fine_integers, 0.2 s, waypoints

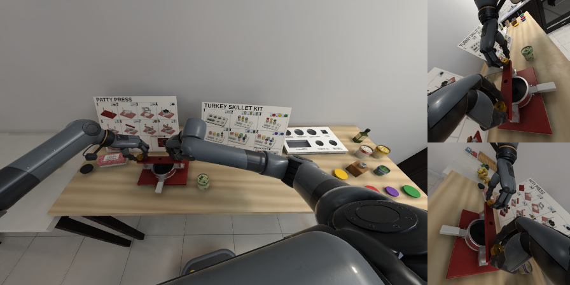R 537 34 130, 0 1 -100, 72 69 1, 22, tips 16 27 123, 25 65 125, 6 65 124, -14 42 56. L 580 198 131, 1 -2 -100, -24 97 -2, 22, tips 17 -28 124, 25 -66 125, 6 -66 124, -14 -42 56. Base. Camera 126 -21 644, 65 -18 -74, -27 -96 0
53659,3382,13047,-12374,-28848,-135,2173,1623,2673,12338,2511,6469,12480,560,6521,12402,-1352,4236,5638,57988,19782,13075,-3863,31116,-265,2173,1721,-2776,12354,2522,-6589,12493,560,-6610,12449,-1353,-4246,5632,0,0,0

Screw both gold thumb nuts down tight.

53779,3486,13031,-17422,-26137,-123,700,1831,3979,12041,2461,5826,12304,560,6118,12302,-1333,4200,5707,57991,19763,13052,1896,31303,-219,659,1821,-4125,11991,2520,-5952,12350,560,-5973,12205,-1340,-4234,5655,2,0,-3
